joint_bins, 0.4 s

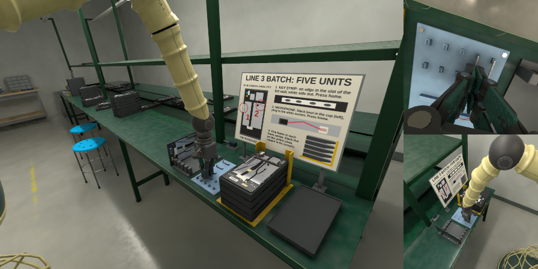R joints 115 -8 -5 100 29 -18 -11, 718 -202 26, -1 1 -100, 21 98 0, 1. Torso joints 726. Camera 191 -614 503, 71 57 -41, 59 -80 -9

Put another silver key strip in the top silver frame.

138 131 124 131 125 120 127 0 128
